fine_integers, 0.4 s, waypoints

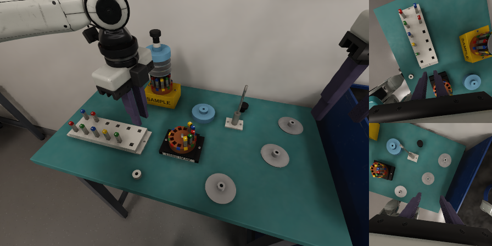R 404 -269 228, 0 0 -100, 0 -100 0, 60. L 457 152 125, 1 -1 -100, 93 -38 1, 21. Base. Head 5 49. Camera 148 6 463, 66 5 -75, 8 -100 0
40360,-26869,22807,31398,15,-57,6045,45682,15176,12514,25989,17462,55,2082,0,0,0,810,8488

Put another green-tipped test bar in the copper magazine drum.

40363,-26874,22781,31383,12,-55,6045,44314,22562,8547,24377,19862,11,2382,3,-6,-1,814,8488
